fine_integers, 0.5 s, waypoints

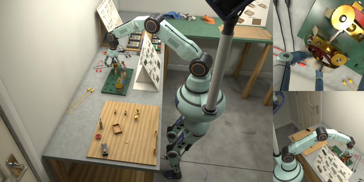R 604 -239 938, 10 0 -100, -4 100 -1, 94, tips 0 -23 146, 98 56 127, -24 16 140. Base. Camera 266 1121 1853, 8 -76 -65, -99 -12 3
60378,-23916,93760,-657,30416,-89,9385,0,-2313,14612,9787,5630,12660,-2370,1626,14004,0,0,0

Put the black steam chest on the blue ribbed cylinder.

60278,-23746,99811,-632,30409,-103,9420,0,-2637,14660,9771,5624,12675,-2076,1242,14391,-19,3,1
